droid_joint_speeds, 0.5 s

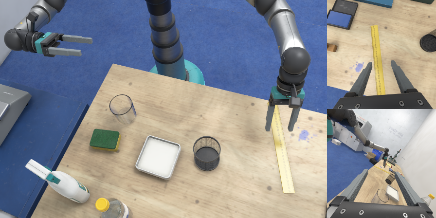R joints 46 37 -27 81 -48 86 -95, 420 -64 257, -19 98 -7, 88 20 44, 80. L joints 21 64 1 71 -119 79 1, 429 566 77, 40 8 -91, 31 -95 5, 56. Torso joints 305. Camera 866 473 938, -40 -28 -87, -35 93 -13

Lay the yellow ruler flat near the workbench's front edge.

[0.00, 0.00, 0.00, 0.00, 0.00, 0.00, 0.00, 0.00, 0.37, -0.19, -0.34, -0.52, -0.20, -0.17, -0.18, 0.30, 0.001]
